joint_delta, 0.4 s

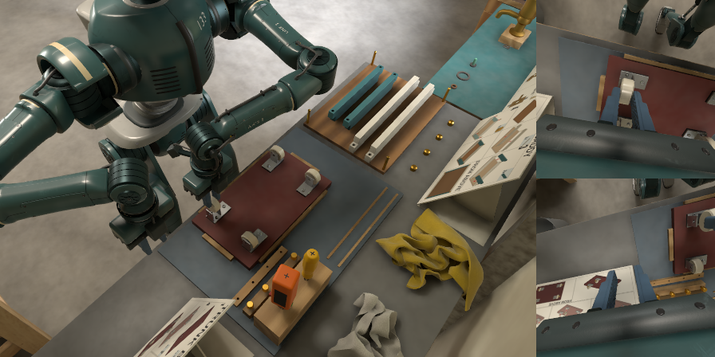R joints 93 77 -88 130 -86 94 -128, 335 -303 199, 0 -1 -100, -2 100 -1, 28. L joints 86 -6 -97 98 85 -84 105, 301 -119 116, 0 -1 -100, -2 100 -1, 19. Torso joints 405. Base. Camera 754 -457 963, -37 45 -81, 75 66 2

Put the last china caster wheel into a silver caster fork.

L480497480489482514492496 B500500500
